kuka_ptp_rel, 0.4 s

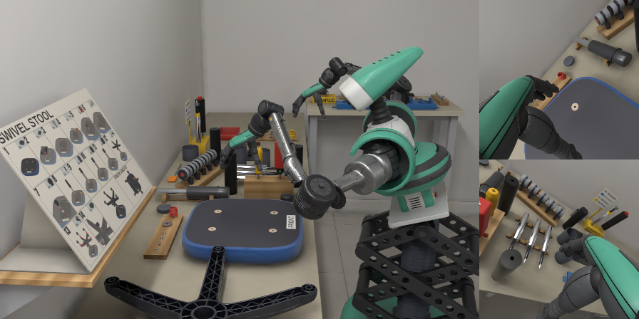R joints 41 105 20 133 103 -82 47, 426 -265 283, 0 0 -100, 100 0 0, 96, tips 15 -12 123, 21 106 124, 4 106 125, -13 107 122, -28 104 102. L joints 92 62 -41 119 70 -97 44, 543 238 226, -1 -1 -100, -100 4 1, 96, tips 15 12 123, 21 -106 124, 4 -106 125, -12 -107 122, -28 -104 102. Torso joints 89. Base. Camera 40 1714 777, 31 -89 -32, -95 -32 -2

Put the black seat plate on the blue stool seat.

R: PTP_REL {A1 -0.13, A2 -0.15, A3 -0.24, A4 0.16, A5 -0.28, A6 0.10, A7 0.09}
L: PTP_REL {A1 11.04, A2 -8.24, A3 -9.31, A4 -6.75, A5 13.56, A6 5.38, A7 -12.40}
SET_torso({t1 1.2})
